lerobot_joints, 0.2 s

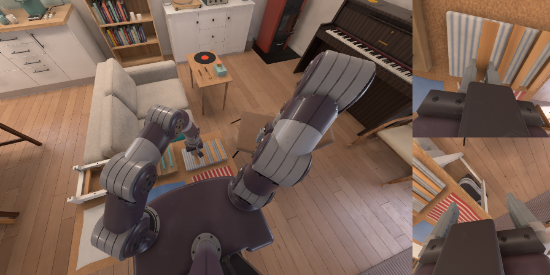R joints 52 7 26 118 0 30 -23, 245 -422 251, 0 1 -100, -48 -88 -1, 94. L joints -38 46 30 81 0 23 38, 384 -69 76, -1 0 -100, 0 -100 0, 21. Torso joints 759. Base. Camera 7 -23 859, 50 -16 -85, -30 -95 0
{"right_j1.pos": 51.6, "right_j2.pos": 7.1, "right_j3.pos": 25.7, "right_j4.pos": 117.8, "right_j5.pos": 0.2, "right_j6.pos": 29.9, "right_j7.pos": -23.2, "right_grip.pos": 100, "left_j1.pos": -38.4, "left_j2.pos": 46.4, "left_j3.pos": 29.6, "left_j4.pos": 81.4, "left_j5.pos": 0.2, "left_j6.pos": 22.9, "left_j7.pos": 38.2, "left_grip.pos": 22, "t1.pos": 758.7, "forward.pos": 0.0, "left.pos": 0.0, "turn_left.pos": 0.0}

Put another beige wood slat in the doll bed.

{"right_j1.pos": 51.5, "right_j2.pos": 7.0, "right_j3.pos": 25.7, "right_j4.pos": 117.8, "right_j5.pos": 0.2, "right_j6.pos": 29.9, "right_j7.pos": -23.1, "right_grip.pos": 100, "left_j1.pos": -35.7, "left_j2.pos": 38.9, "left_j3.pos": 30.0, "left_j4.pos": 87.3, "left_j5.pos": 0.1, "left_j6.pos": 24.4, "left_j7.pos": 35.6, "left_grip.pos": 0, "t1.pos": 758.7, "forward.pos": 0.1, "left.pos": -0.1, "turn_left.pos": 0.0}
